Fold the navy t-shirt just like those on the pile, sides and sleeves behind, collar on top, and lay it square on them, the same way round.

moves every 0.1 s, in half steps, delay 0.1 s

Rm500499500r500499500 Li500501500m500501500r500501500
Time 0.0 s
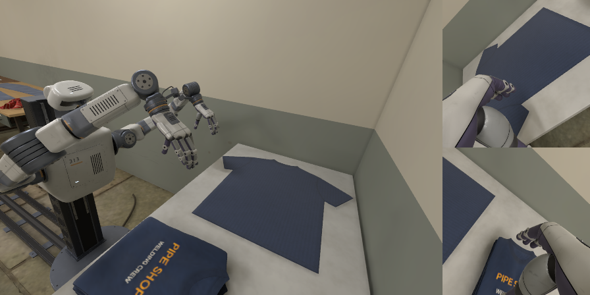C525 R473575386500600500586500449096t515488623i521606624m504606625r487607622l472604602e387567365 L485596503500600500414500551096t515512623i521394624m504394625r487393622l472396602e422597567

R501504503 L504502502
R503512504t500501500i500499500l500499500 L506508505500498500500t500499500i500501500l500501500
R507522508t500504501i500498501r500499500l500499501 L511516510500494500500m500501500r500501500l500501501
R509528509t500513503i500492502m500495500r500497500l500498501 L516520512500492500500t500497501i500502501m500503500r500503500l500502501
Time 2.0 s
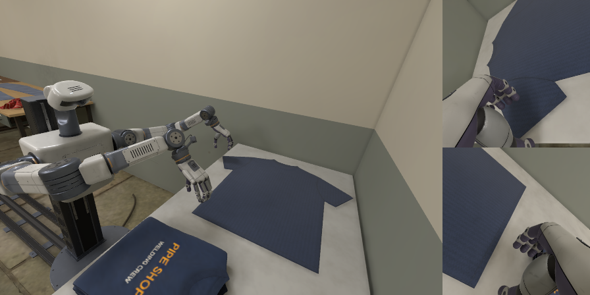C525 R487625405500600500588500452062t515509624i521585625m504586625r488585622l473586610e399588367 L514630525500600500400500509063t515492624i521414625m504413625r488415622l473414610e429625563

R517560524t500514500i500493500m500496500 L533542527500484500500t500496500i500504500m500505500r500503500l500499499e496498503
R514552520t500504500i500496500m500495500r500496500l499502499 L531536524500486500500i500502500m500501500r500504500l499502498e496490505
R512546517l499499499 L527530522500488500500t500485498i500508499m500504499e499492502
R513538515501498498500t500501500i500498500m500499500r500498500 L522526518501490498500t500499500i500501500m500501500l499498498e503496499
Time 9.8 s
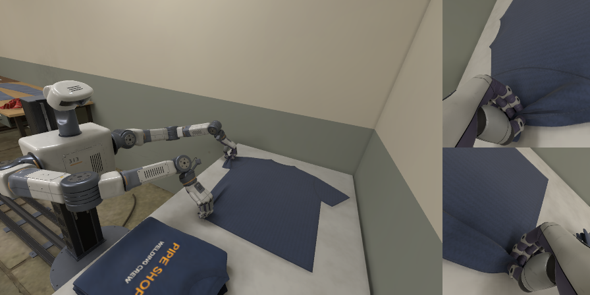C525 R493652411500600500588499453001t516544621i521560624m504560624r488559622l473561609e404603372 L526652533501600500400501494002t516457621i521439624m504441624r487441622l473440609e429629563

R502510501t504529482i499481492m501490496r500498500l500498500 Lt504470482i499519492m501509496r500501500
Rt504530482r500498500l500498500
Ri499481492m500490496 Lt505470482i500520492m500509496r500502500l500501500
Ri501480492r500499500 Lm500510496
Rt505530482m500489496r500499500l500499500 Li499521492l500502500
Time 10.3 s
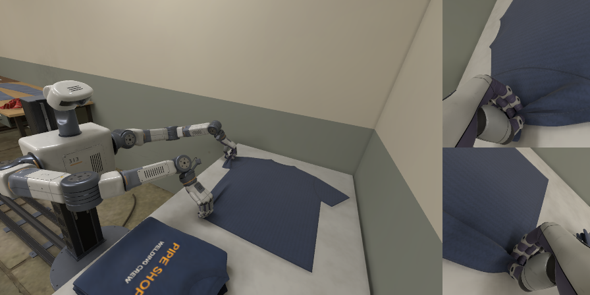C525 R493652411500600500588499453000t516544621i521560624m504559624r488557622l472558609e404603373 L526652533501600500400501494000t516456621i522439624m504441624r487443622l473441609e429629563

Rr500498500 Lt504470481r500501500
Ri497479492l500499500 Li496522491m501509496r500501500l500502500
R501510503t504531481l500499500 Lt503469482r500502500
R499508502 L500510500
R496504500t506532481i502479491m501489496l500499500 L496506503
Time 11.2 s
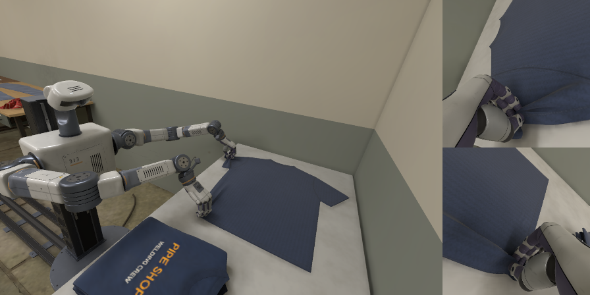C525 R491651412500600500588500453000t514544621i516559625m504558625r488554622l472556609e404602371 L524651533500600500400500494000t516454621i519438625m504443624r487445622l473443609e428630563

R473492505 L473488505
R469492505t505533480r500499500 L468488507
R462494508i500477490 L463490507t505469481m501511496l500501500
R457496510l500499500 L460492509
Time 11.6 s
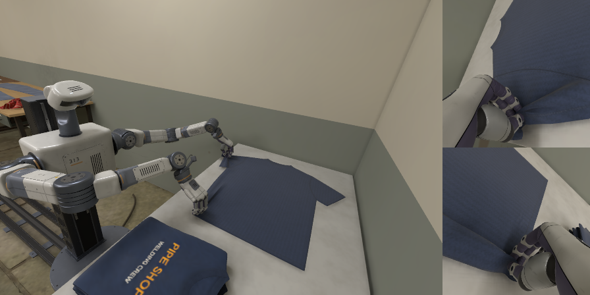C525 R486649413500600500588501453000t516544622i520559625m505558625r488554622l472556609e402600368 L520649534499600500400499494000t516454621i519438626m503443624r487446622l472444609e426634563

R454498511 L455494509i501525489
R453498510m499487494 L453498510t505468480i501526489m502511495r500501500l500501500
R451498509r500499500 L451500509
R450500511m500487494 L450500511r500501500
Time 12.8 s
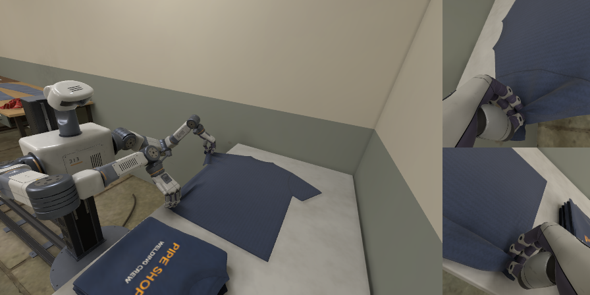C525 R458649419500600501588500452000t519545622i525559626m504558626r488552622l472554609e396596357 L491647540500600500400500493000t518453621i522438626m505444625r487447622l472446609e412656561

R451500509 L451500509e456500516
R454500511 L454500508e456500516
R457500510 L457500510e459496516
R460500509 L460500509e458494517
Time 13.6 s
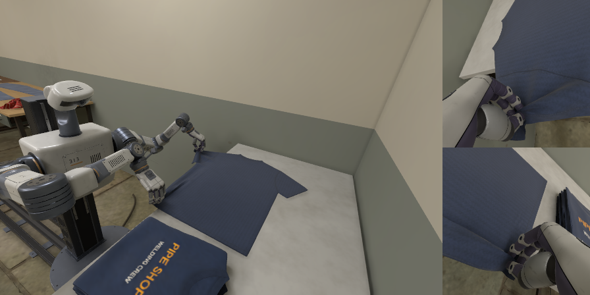C525 R441649423500600501588501453000t519545622i525559626m504558626r488552622l472554609e394594355 L474647544499600500400499494000t518453621i522438626m505444625r487447622l472446609e396656567

R480500504499500502500 L480500504e477496506
R485500504 L485500504e479494507
R489500504 L490500502e484494505
R495500502 L495500502
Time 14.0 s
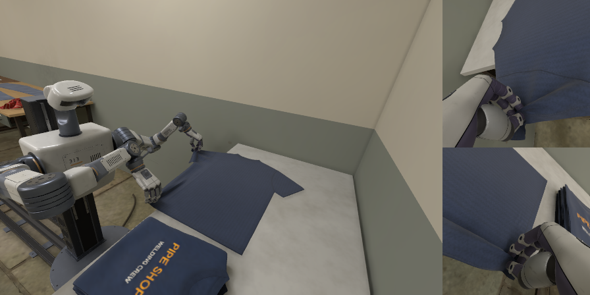C525 R437649424499600500588501453000t519545622i525559626m504558626r488552622l472554609e394593355 L471647545499600500400499494000t518453621i522438626m505444625r487447622l472446609e392655568

hold
hold
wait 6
L500498500500502500500
R500498500 L500494500
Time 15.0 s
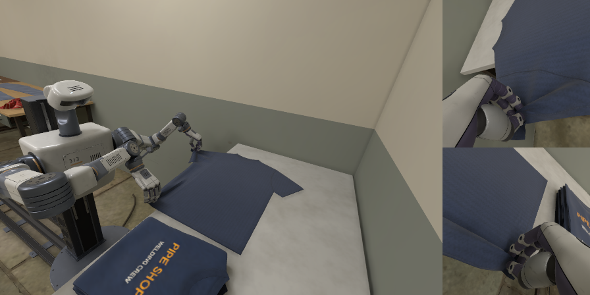C525 R436649424499600500588501453000t519545622i525559626m504558626r488552622l472554609e394593355 L470647545499600500400499494000t518453621i522438626m505444625r487447622l472446609e391654569

R500498500502500501500 L500490500500504500500
R501496498503500504500 L503486499499504502500e504480511
R501496498 L504482497499506502500e502472514
R503494499503500504500 L505476498501508503500e505468516
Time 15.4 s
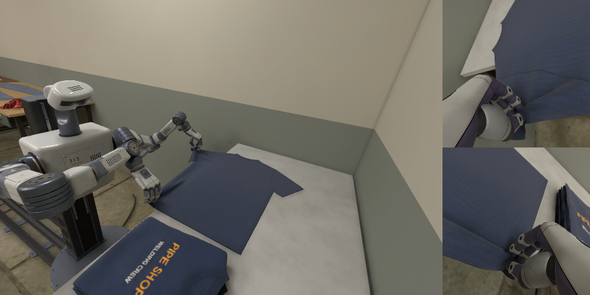C525 R436648424499600501588502453000t519545622i525559626m504558626r488552622l472554609e394593355 L470646545499600500400499495000t518453621i522438626m505444625r487447622l472446609e391653569

R503492499503502504500 L506474496502510501500e515474510
R505492498504502506500 L509470495500510500500e521476508
R506492496504500506500 L512466493499510502500
R506492496504500506500 L518460491499510502500
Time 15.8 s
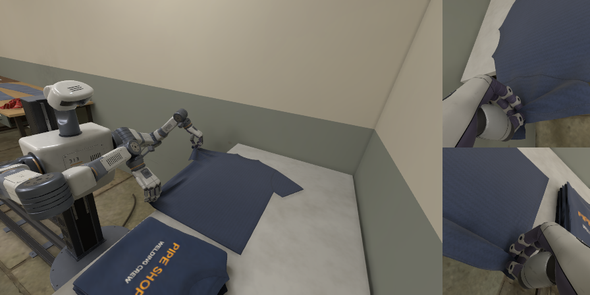C525 R437647424495600503588506452000t519545622i525559626m504558626r488552622l472554609e394593354 L471641544498600501400498502000t518453621i522438626m505444625r487447622l472446609e394648571

R507490495504500506500 L524458487501512503500
R509490495504500506500 L528456485501514503500
R512488495505500507500 L533456483501514503500
R514490494505500509500 L539454479501514503500
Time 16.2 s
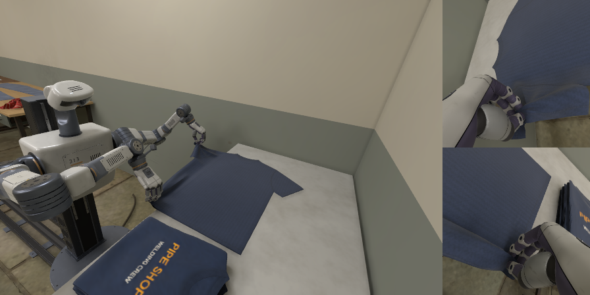C525 R438645423491599505587510452000t519545622i525559626m504558626r488552622l472554609e393593353 L475633542496600501401496510000t518453621i522438626m505444625r487447622l472446609e401641572

R516490490505500509500 L546454474501514503500
R519490489505500509500 L553456473499516502500
R519490489505502509500 L560460469499516502500
R521490488506502510500 L565464467501518503500
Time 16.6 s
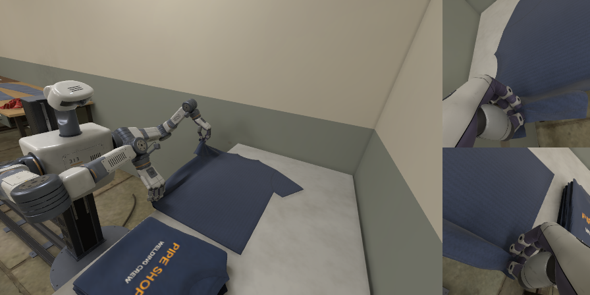C525 R441643421485599508586517453000t519545622i525559626m504558626r488552622l472554609e393594352 L483624537495600502402494519000t518453621i522438626m505444625r487447622l472446609e411631572

R524494487506500510500 L569470463501518503500
R525496486506500510500 L573476460501518503500
R525496486505500509500 L577482457499516502500
R527498486505502509500 L578490458499518502500
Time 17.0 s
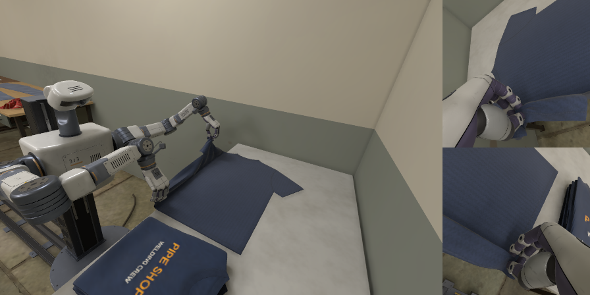C525 R445642419479597512585525453000t519545622i525559626m504558626r488552622l472554609e393595352 L496618530493600503405492531000t518453621i522438626m505445625r487447622l472446609e421619569

R526500488506500510500 L578498458501518503500
R524502487506500510500 L576506459501520503500
R521502488506500510500 L573514460502518501500
R520504490505500512500 L569522463502518501500
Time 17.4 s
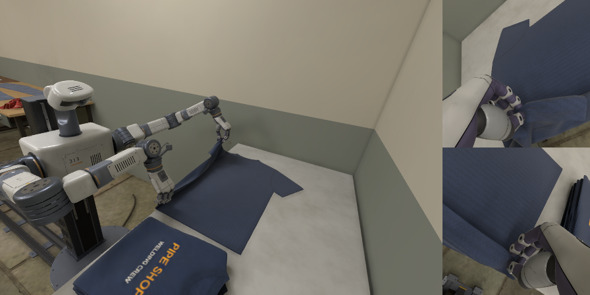C525 R450641417472595516583532454000t519545622i525559626m504558626r488552622l472554609e394596353 L511617522491599504410490542000t519453621i522437626m505445625r487447622l472446609e430606563

R518506491505500512500 L566530466502518501500
R518508491506500510500 L563536466501520503500
R519510489505500509500 L560540469501518503500
R516510490505500509500 L553542470502518501500
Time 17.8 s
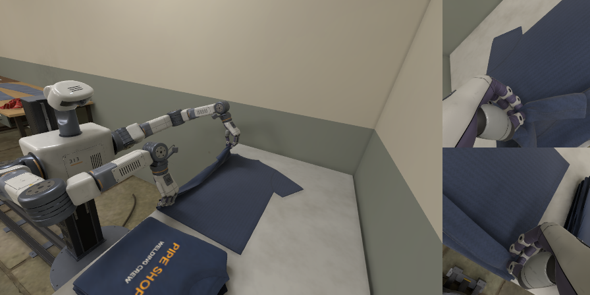C525 R453642415466592520580540455000t519544622i525559626m504558626r488552622l472554609e395598354 L524622515490599507416488553000t519452621i522437626m505445625r487447622l472446609e438598555

R512510493505500509500 L546546474502516501500e532480458
R512510495506500510500 L542548478502516501500e529480459
R512510495505500509500 L536544482502516501500e527484460
R509512495505500509500 L529546485502516501500e525492463
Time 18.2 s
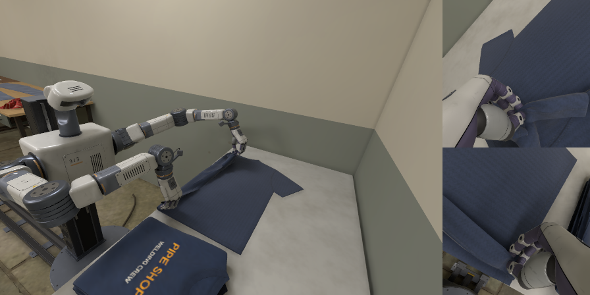C525 R456644413460589523578546457000t519544622i525559626m504558625r488552622l472554609e396600355 L533631510489599509423486562000t519452621i522437626m505445625r487447622l472446609e445594546

R508512497503500508500 L524544487502514501500e523496467
R506510496504500506500 L519542489502512501500e519496471
R505508498504500506500 L513538491501512503500e519498471
R504508497504500506500 L510534494499510502500e513500478
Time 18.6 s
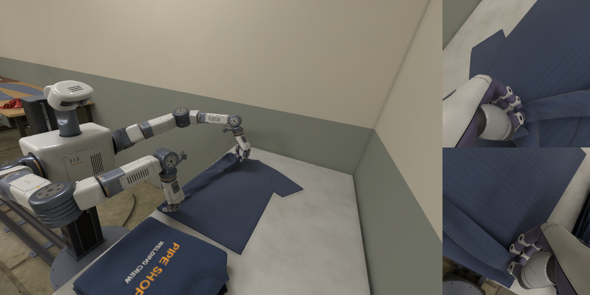C525 R457646413455586525575551458000t519544622i525559626m504557625r488552622l472554609e397602356 L539640507489599512429484569000t519452621i522437626m505445625r487447622l472446609e450593539

R503506499504500506500 L509530495500510500500e513502482
R503506499 L505526498500508500500e510506489
R502504501503500504500 L503520499502508501500
R501504498503500504500 L500516500502506501500
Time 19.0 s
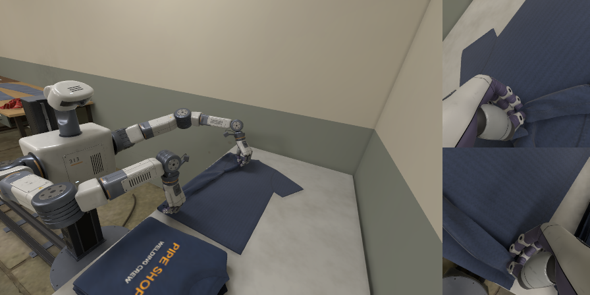C525 R458647412452584527573555459000t519544622i525559626m504557625r488552622l472554609e398604357 L540646506489599512434484574000t519452621i522437626m505445625r487447622l472446609e452593535

L501512498
R500502500501500503500 L501508498500504500500
L500506500
hold
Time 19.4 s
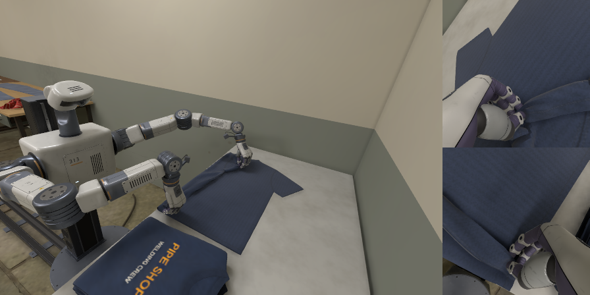C525 R458648412451582528572557460000t519544622i525559626m504557625r488552622l472554609e398604358 L540648506489598513436483575000t519452621i522437626m505445625r487447622l472446609e453594534

hold
hold
R504500497 L503500499
R507500495 L505500498
R510500494 L506500496
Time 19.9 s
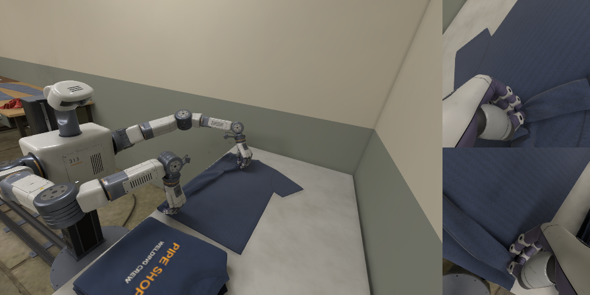C525 R458648412450582528572557460000t519544622i525559626m504557625r488552622l472554609e398604358 L540649506489599513437483576000t519452621i522437626m505445625r487447622l472446609e453594534

R510500494 L506500496
R506500496 L504500495
Lt502470481
R503500499t501525487i495482493m501491496r499502500l500502500 L504500497t500479489i498521492m500506497r500498500l500498500
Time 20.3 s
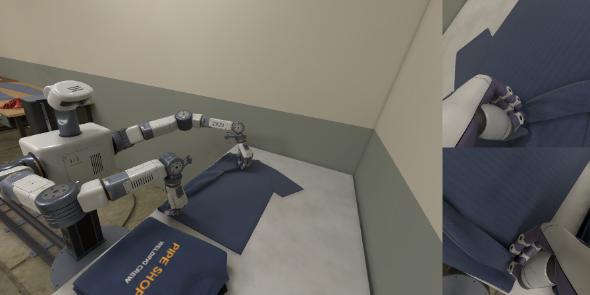C525 R459648411450582528572557460000t519544622i525559626m504557625r488552622l472554609e399604359 L542649506489598514437483576000t519452621i522437626m505445625r487447622l472446609e454595532

R505498498t498504497i496493497m500499498r499507500l500506500 L504500495t497500499i499510497m500498499r500493500l500493500
R508498497t497486502i498505500m500507500r500511500l500509500 L506500492t496518503i500499499m499490501r501492499l500487500
R509498495i498502500m500505500r500508500l499508500 L505500489t496517503i501501499m500493501r500492500l500493500
R509498495t498478502i499512500m500513500r500512500l499512500 L506498492t496525503i501491500m500485501r500490500l500489500
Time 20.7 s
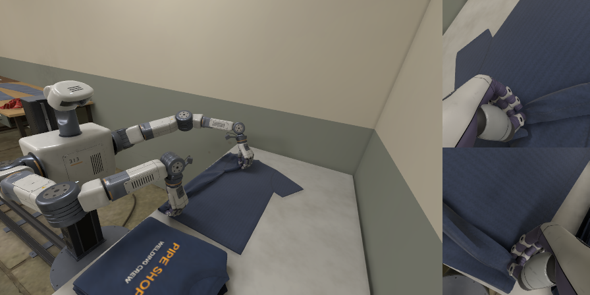C525 R460648411450582528572557460000t517543622i522559625m504558625r487556622l472557609e399604359 L542649505489598514437483576000t519454621i520437626m504444624r487444622l472442609e455595531

R509496495t499490501i499505500m500505500r500505500l500507500 L506498492t498511501i500495500m500495500r500494501l500496500
R509496495t500489500i500510500m500510500r500511500l500511500 L506498492t500511500i500490500m500490500r500489500l500489500
R509496495t500497500i500504500m500503500r500505500l501506500 L504498491t500502500i500496500m500497500r500494500l500495500
R509498495t500494500i500507500m500507500r500508500l501508500 L505498494t500505500i500493500m500493500r500492500l500492500
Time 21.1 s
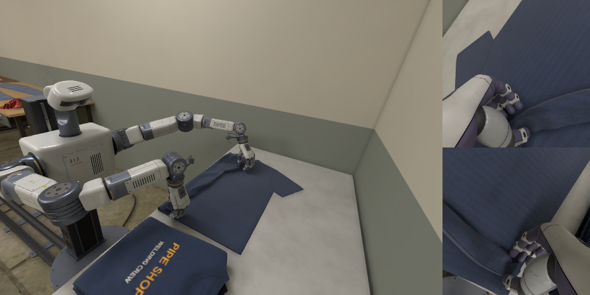C525 R462647410450582528572557460029t515524624i521568625m504569625r487568622l472570609e399604360 L544648503489598513437483576030t515476624i521432625m504431625r488433622l472430609e456595529

R506498496m500504500 Lm500496500r500495500
L502500496t500503500
L501500498
hold
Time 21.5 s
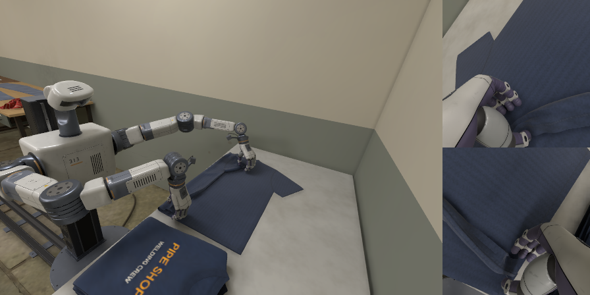C525 R463647409450582528572557460040t515519624i521574625m504575625r487575622l473577609e400604361 L544648502489598514437483576040t514481625i521425625m504425625r487425622l472423609e457595527

hold
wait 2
R498500504495500491500 L500500500498498499500
R494498508492498485500 L500498500495498497500
R491498509488498479500 L499498502494498495500
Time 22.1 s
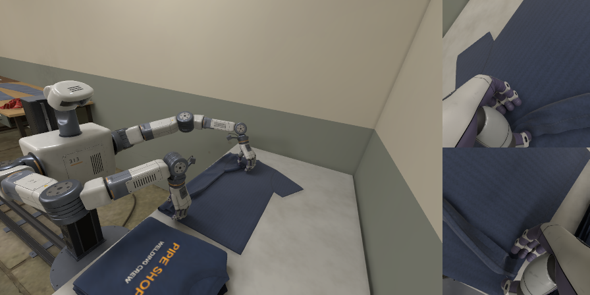C525 R463647409450582528572557460041t515519624i521575625m504575625r487576622l473578609e399603360 L544648502489598513437483576042t515481625i521425625m504425625r487424622l472422609e456595528

R493498510489498477500 L498498499494498495500
R494500508487498476500 L500500500494498495500
R494500508487498476500 L501500498494498495500
R494500508486498475500 L501500498492498494500
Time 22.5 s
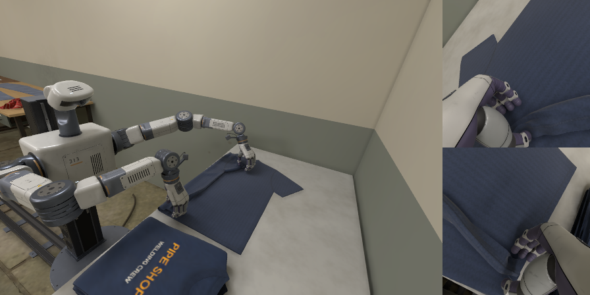C525 R463647411462590521579543457042t515519624i521575625m504575625r487576622l473578609e397601357 L544648502492599509436487576042t515481625i521425625m504424625r487424622l472422609e455595531

R494500508486498473500 L501498498492496494500
R496502507486498473500 L502498496492496494500
R496502507486498473500 L503500495491496491500
R498502504486498473500 L504502493489496490500e488500521
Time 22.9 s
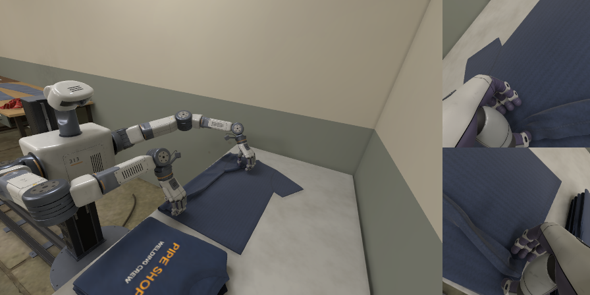C525 R462647412481598511586522455042t515519624i521575625m504575625r487576622l473578609e395599354 L545648501496600504434495575042t515481625i521425625m504424625r487424622l472422609e453596535

R498502504486496473500 L506502492489496490500e487500518
R501504503488496474500 L506502487489496490500e490502515
R502504501488496474500 L508502484488496488500e489502517
R503504499488498474500e499502497 L511502483488494488500e493506514
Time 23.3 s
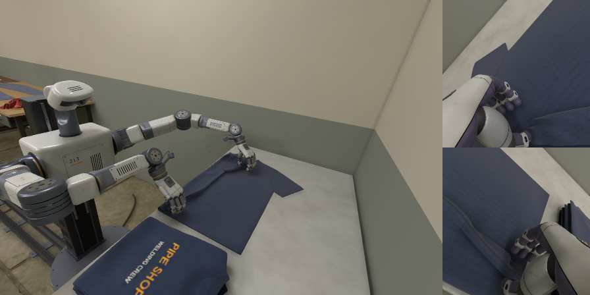C525 R462648412496600502589505456042t515519624i521575625m504575625r487576622l473578609e394597353 L546648500502600498432503573042t515481625i521425625m504424625r487424622l472422609e451596538

R505502498489498477500 L511500483489494490500
R512504495493496483500 L511500478491494491500
R519504489494496490500 L514500476493496492500
R525502486496496494500 L516502472494496495500
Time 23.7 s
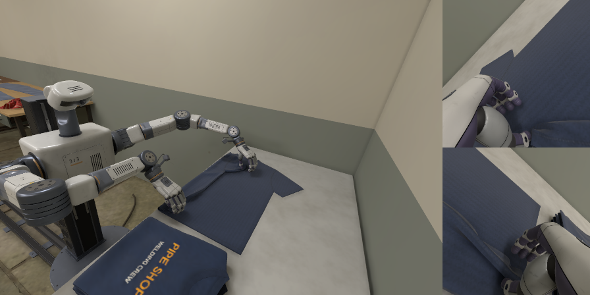C525 R464648412512599495590487457042t515519624i521575625m504575625r487576622l473578609e394597352 L548648496509599490430513570042t515482625i521425625m504424625r487424622l472422609e450597540

R530502484496498494500 L518502473495494496500
R533502483498498495500 L516502472495494496500
R533502483498496495500 L515502474495496496500
R531500482 L515500474497496496500
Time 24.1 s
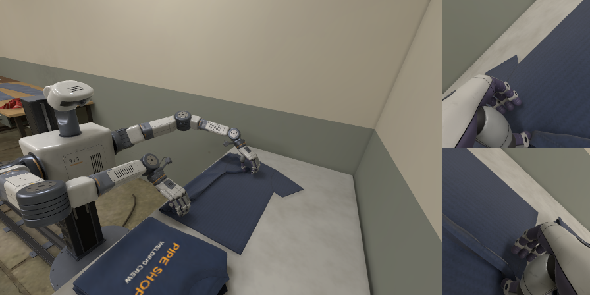C525 R470649409517598492590481460042t515518624i521575625m504575625r487576622l473578609e394598352 L551648490514598487428519567042t515482625i521425625m504424625r487424622l472422609e452597538

R531500482499496497500 L516500477499496497500
R531500482 L514498476499496497500
R530502484500498500500 L513500478
R528500485500498500500 L513498478497498496500
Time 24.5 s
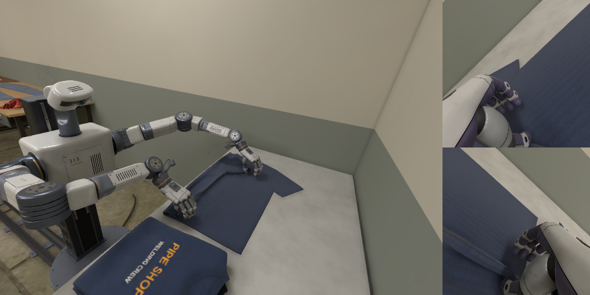C525 R476649405519598492590479463042t515518624i521575625m504575625r487576622l473578609e394598352 L554648485516598486427521565042t515482625i521425625m504424625r487424622l472422609e454597535

R525500486500496500500 L514500480497498496500
R522498486 L511498481
R521498488500496500500 L511496483498498499500
R519494489 L512492486
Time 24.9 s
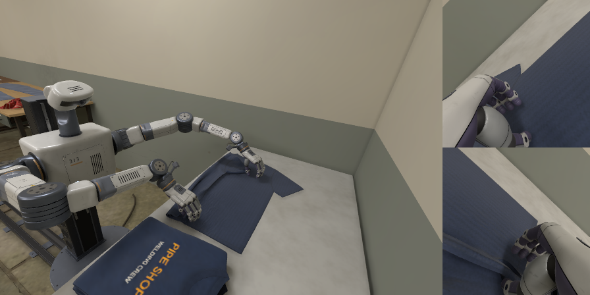C525 R481649402519598492591479464042t515518624i521575625m504575625r487576622l473578609e394599352 L557648481518597484426524563042t515482625i521425625m504424625r487424622l472422609e455597531

R516488490500496500500 L511488487
R515482492 L509484487
R512478493501496498500 L508482488
R512476495 L508478488
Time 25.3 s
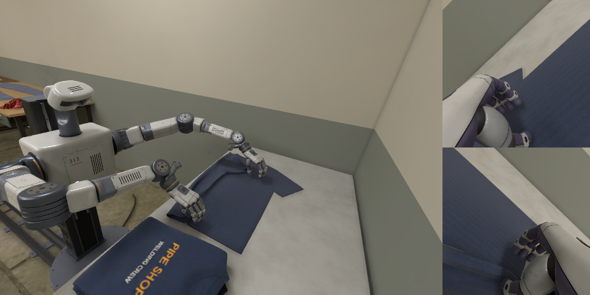C525 R484647400519598493592480466042t515518624i521575625m504575625r487576622l473578609e394599352 L559646478518597484426524563042t515482625i521425625m504424625r487424622l472422609e457597528

R510474494500496500500 L509478491
R508476493 L507476490
R506476496500498500500 L506478492
R504484497
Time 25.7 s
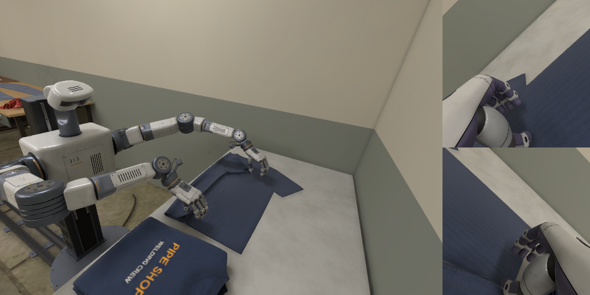C525 R486643399519598493593480468042t515518624i521575625m504575625r487576622l473578609e393597352 L560642476518597484426524563042t515482625i521425625m504424625r487424622l472422609e458596525

hold
hold
hold
hold
R497500501 L498496508502498501500
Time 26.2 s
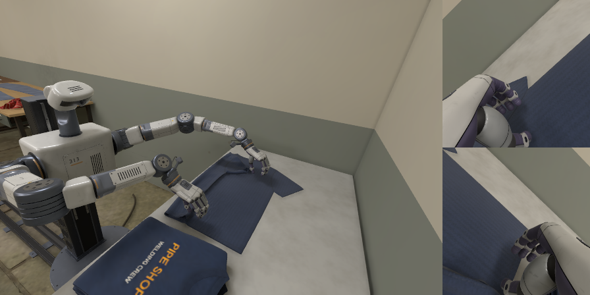C525 R487640399520598494593479469042t515518624i521575625m504575625r487576622l473578609e393596352 L561640476518597484426524563042t515482625i521425625m504424625r487424622l472422609e458595524

R495500502 L495494515502494501500
R492498503499502497500 L489488526502492501500
R489496504 L487488531501490503500
R488498507499504497500 L483482539503488504500e480474528
